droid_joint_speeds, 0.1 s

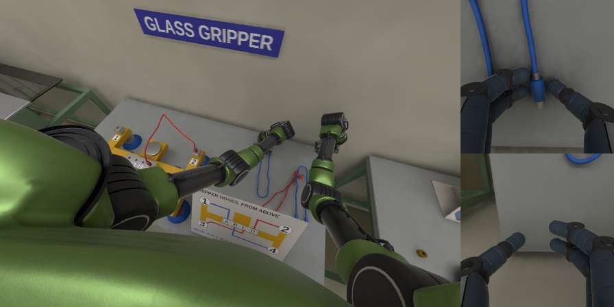R joints 4 32 70 -39 -93 -106, 665 -329 890, 0 0 -100, -11 99 0, 28, tips 0 -23 145, 12 22 146, -12 22 146. L joints -30 40 45 -36 -102 -66, 614 -14 817, 0 0 -100, 7 100 0, 19, tips 0 20 145, 12 -17 146, -12 -17 146. Torso joints 632. Base. Camera 98 19 1620, 47 16 -87, 31 -95 0

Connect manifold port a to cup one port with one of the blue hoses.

[0.00, 0.00, 0.00, 0.00, 0.00, 0.00, 0.78, 0.000, 0.000, 0.000, 0.000, 0.000, 0.000, 0.000, 0.000, 0.000, 0.00, 0.00, 0.00, 0.00, 0.00, 0.00, 0.90, 0.000, -0.015, 0.000, 0.000, 0.019, 0.000, 0.000, 0.010, 0.000, 0.000, 0.000, 0.000, 0.00]
